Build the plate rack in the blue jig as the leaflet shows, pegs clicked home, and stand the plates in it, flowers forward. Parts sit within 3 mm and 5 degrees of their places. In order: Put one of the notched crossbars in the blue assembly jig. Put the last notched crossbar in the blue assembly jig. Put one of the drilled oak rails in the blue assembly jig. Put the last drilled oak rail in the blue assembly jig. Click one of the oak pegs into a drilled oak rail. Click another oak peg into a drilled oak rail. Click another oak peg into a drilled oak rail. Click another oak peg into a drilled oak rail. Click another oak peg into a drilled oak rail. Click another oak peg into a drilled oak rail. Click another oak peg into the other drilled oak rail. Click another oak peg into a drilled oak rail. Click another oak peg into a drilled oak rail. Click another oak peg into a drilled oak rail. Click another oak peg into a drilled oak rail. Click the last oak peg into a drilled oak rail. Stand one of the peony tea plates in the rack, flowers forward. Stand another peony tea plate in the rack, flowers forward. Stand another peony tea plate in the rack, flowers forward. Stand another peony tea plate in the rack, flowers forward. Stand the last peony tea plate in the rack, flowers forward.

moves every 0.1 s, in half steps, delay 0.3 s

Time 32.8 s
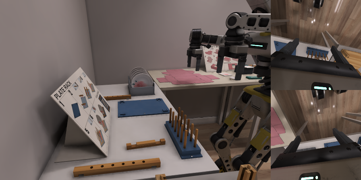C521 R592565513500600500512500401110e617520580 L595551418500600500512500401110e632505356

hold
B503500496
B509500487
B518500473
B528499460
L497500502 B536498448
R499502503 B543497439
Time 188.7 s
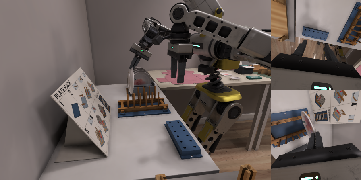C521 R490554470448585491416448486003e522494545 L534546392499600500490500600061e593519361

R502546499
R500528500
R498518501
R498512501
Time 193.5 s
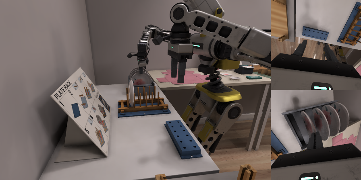C521 R506576536496589545491455589003e527505578 L534546392499600500490500600061e593519361

R498416501
R499396496e522442497
R498396479e520430479
R497408463500496500500e516430463
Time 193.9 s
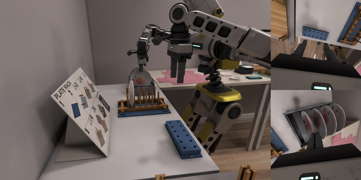C521 R506569536496590544491456589004e528503579 L534546392500600500490500600061e593519361

R495438457500476500500e512444463
R492466460503456501500e506466469
R490486453504448502500
R490492442504446502500
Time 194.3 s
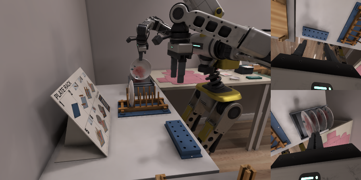C521 R505549531494590544488456589003e532490575 L534546392499600500490500600061e593519361

R490496432503446501500
R490498427503446501500
R489500426502446503500
R490500425502446503500
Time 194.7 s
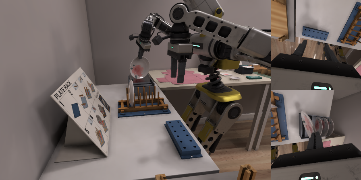C521 R504546522479589541460454579003e532485568 L534546392500600500490500600061e593519361

R492498423501446502500
R491498422501446502500e494496466
R490498425501446504500
R492498423501446504500e488512475
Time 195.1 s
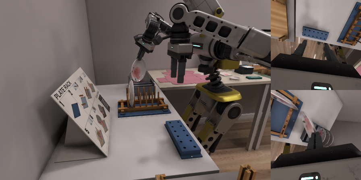C521 R501546504461587530430451553003e529485559 L534546392499600500490500600061e593519361

R494498422501446502500
R494500422501446502500
R495498428499448503500
R496500437499452503500
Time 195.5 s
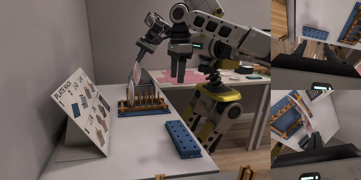C521 R499546487451586512416449521003e527485552 L534546392499600500490500600061e593519361

R497508456499468503500
R498518475499484503500
R499512488
R501504497
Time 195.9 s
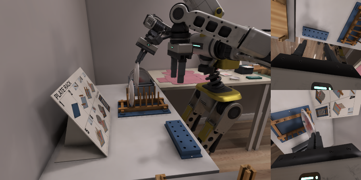C521 R498546473448585494415448489003e525489548 L534546392499600500490500600061e593519361

hold
R501498502500500500500
R500502500
R503518501
R504538502
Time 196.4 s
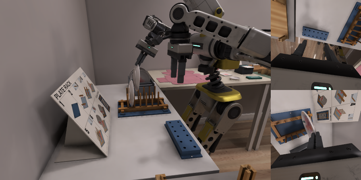C521 R498548470448585491416447486003e524490546 L534546392499600500490500600061e593519361

R504558502
R501570502
R502572499
R500564500
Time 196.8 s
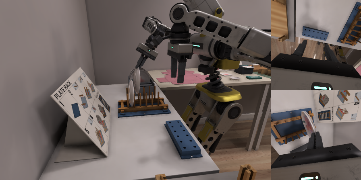C521 R498554471448585491416447486003e523492546 L534546392499600500490500600061e593519361

R500544500e493518490
R500526500e497508492
R499516498e498506494
R497514499e498506497
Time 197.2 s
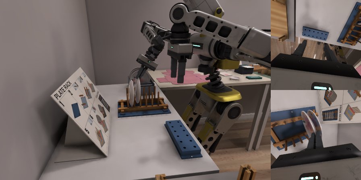C521 R499567471448585491416447486003e520499544 L534546392499600500490500600061e593519361

R498508501
hold
hold
R498502501
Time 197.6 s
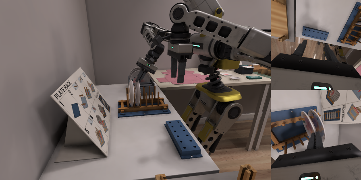C521 R498572470448585491416447486003e519501543 L534546392499600500490500600061e593519361

R498502501500500500514
hold
hold
hold
R503496501
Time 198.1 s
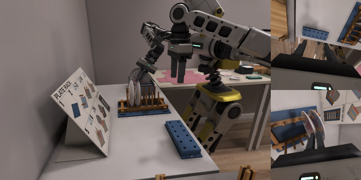C521 R498572471448585491416447486017e519501543 L534546392499600500490500600061e593519361

R514478503
R522462512500504500500
R517470537502520499500
R509488564501540497500
R500498579501550497500
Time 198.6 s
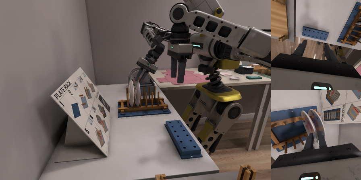C521 R499570471448585491416447486017e519500543 L534546392500600500490500600061e593519361

R499502585501552497503
R502502585499554496500
R504500584498554497500e508494538
R502500583499552498500e510494537
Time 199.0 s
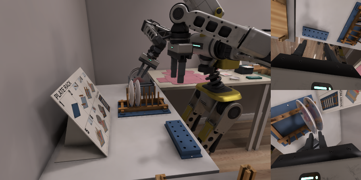C521 R502566483448586504415448507017e521497548 L534546392499600500490500600061e593519361

R502502583501552497500e510498539
R504502582501554497500
R505500583499554498500
R505500583499552498500
